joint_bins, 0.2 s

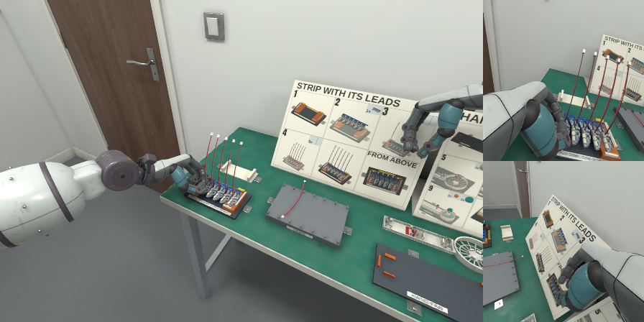R joints 92 60 -40 93 84 -84 13, 762 -380 198, -23 20 -95, 94 31 -17, 15, tips 21 40 153, 30 75 154, 6 75 154. L joints 81 61 -62 107 78 -31 48, 744 169 28, -4 -71 -70, -100 6 -1, 0, tips 26 -49 131, 28 -66 134, 9 -54 87. Torso joints 364. Base. Camera 241 9 527, 79 8 -61, 10 -100 0

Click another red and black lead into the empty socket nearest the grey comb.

128 128 128 128 128 128 128 30 128 128 128 128 128 128 128 128 128 128 128 128 128 127 128 129 0 128 128 128 128 128 128 128 128 126 128 128 128 128
